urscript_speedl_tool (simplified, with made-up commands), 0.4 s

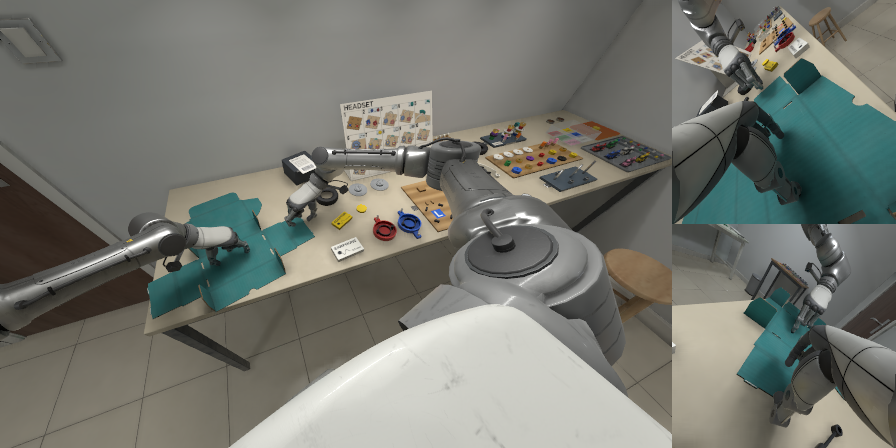R -121 599 513, -15 98 -10, -82 -18 -55, 27, tips 15 20 123, 17 81 124, 7 47 81, -11 43 71. L -327 609 380, -3 100 6, -83 0 -55, 50, tips 11 -5 134, 16 -95 135, 6 -47 80, -11 -43 71. Base. Camera 627, 0 76 65, 100 0 0

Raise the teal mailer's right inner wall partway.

right: speedl(in_tool([-0.002, 0.003, 0.049, -0.07, 0.00, 0.01]), a=5)
right: rq_move(188)
right: set_thumb([0.000, 0.000, 0.000])
right: set_index([0.000, 0.000, 0.000])
right: set_middle([0.000, 0.000, 0.000])
right: set_ring([0.000, 0.000, 0.000])
left: speedl(in_tool([0.001, 0.001, 0.021, 0.00, 0.00, 0.00]), a=5)
left: rq_move(131)
left: set_thumb([0.000, -0.003, 0.001])
left: set_index([0.000, -0.003, 0.000])
left: set_middle([0.000, 0.000, 0.000])
left: set_ring([0.000, 0.000, 0.000])
set_base([0.000, 0.000, 0.000])
